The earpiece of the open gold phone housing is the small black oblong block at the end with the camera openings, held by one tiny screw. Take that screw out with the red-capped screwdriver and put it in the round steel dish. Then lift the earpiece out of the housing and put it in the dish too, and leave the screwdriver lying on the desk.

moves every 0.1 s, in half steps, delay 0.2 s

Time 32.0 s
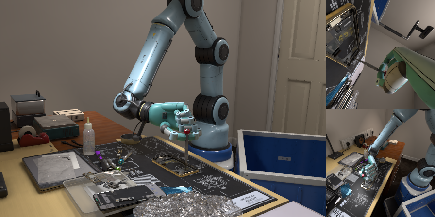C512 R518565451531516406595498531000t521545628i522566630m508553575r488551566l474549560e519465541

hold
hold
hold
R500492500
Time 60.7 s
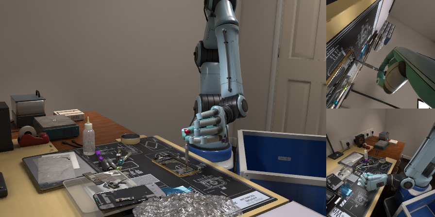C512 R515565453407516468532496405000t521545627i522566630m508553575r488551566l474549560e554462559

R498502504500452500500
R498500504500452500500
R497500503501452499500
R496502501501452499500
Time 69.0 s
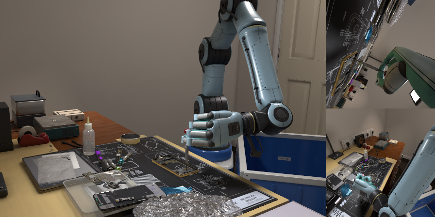C512 R515565455411516543456497410000t521545627i522566630m508553575r488551566l474549560e564468526

R499502501
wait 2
R501502501500484500500
R501502501500468500500
R501502504500456500500
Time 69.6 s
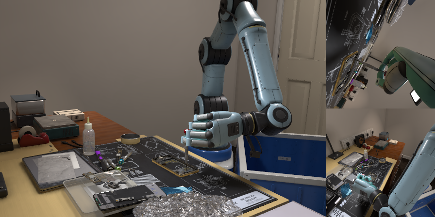C512 R514565455411516543456496410000t521545627i522566630m508553575r488551566l474549560e564469526

R501502504500454500500
R501502504500452500500
R501500504499452501500
R501500504499452501500
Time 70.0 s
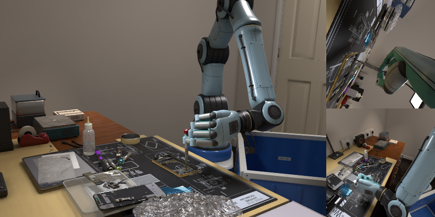C512 R514565455404516523476496403000t521545627i522566630m508553575r488551566l474549560e562465534

R500500503500452500500
R500502503500452500500
R500502503500452500500
R500500503500452500500
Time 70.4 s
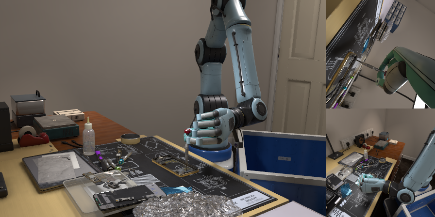C512 R514565454401515495504496400000t521545627i522566630m508553575r488551566l474549560e558462546

R498500504500452500500
R497500503501452499500t501503499i501495497
R497502503501456499500
R499502501501468499500
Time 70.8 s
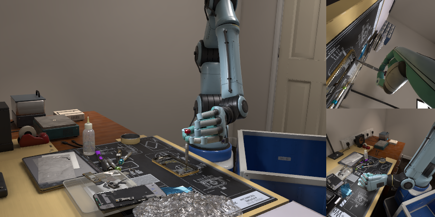C512 R515565453407515467532496405000t521545627i522566630m508553575r488551566l474549560e554461557

hold
hold
hold
hold
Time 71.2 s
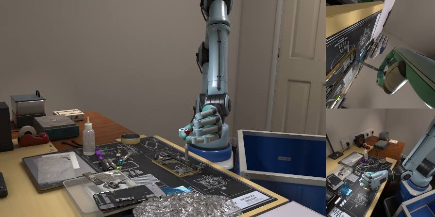C512 R515565452415515449551496414000t521545627i522566630m508553575r488551566l474549560e552461564

hold
R500498503497488500500
R498498504497476500500
R497500503500468500500
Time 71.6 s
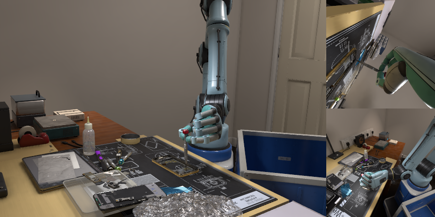C512 R515565452416516449552496414000t521545627i523565629m508553575r488551566l474549560e552461564

R499500501500464500500
R497498500500464500500
R499498501500464500500
R499500501500464500500
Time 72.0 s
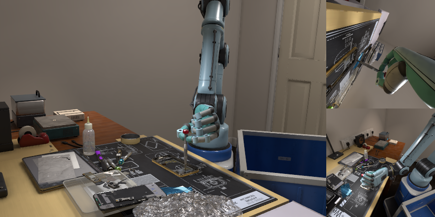C512 R515565452427515434567496426000t521545627i523565629m508553575r488551566l474549560e551461567

R499500501500466500500
R499500501500476500500
hold
hold
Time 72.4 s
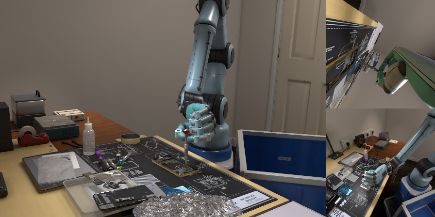C512 R516565452442515420581496441000t521545627i523565629m508553575r488551566l474549560e549461566

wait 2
R500502500
R501502499500496500500
R500502500500484500500
R499500501499470501500
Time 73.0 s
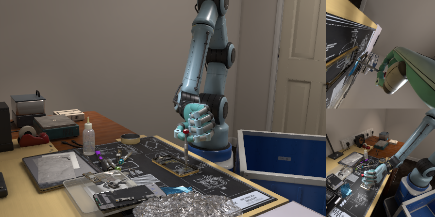C512 R516565452445515418583496444000t521545627i523565629m508553575r488551566l474549560e548461565

R498502504497460503500
R498502504496456501500
R498502504496454501500
R497500503496454501500
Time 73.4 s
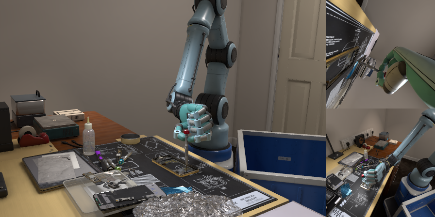C512 R517565451457514411590496456000t521545627i523565629m508553575r488551566l474549560e545461562

R494500503497454500500
R494500503497454500500
R494500503497454500500
R497500503496454501500
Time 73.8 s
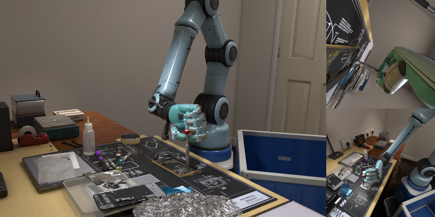C512 R517566452482512402598497482000t521545627i523565629m508553575r488551566l474549560e535463555

R496500501497454500500
R496500501497454500500
R496500498500454500500
R496502498500456500500
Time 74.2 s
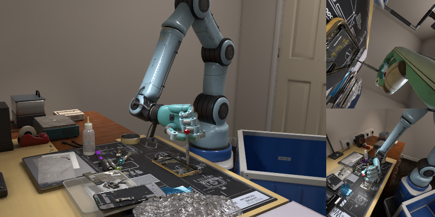C512 R518565452509510401600497509000t521545627i523565629m508553575r488551566l474549560e526466548

R497500497500470500500
R499500499500484500500
hold
hold
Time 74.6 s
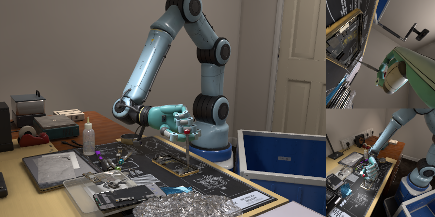C512 R518566453534510406594497534000t521545627i523565629m508553575r488551566l474549560e518470541

hold
R500492500
R500486500500502500500
R496482501500510500500
R493484504500522500500
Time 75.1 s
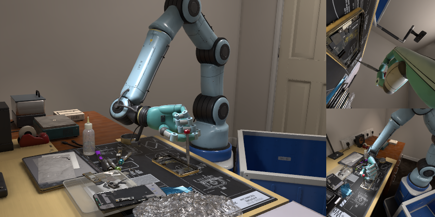C512 R519565453536510407593497536000t521545627i523565629m508553575r488551566l474549560e517470540

R488490508499536499500
R486494508499548499500
R483498508501560499500
R480498508501570499500
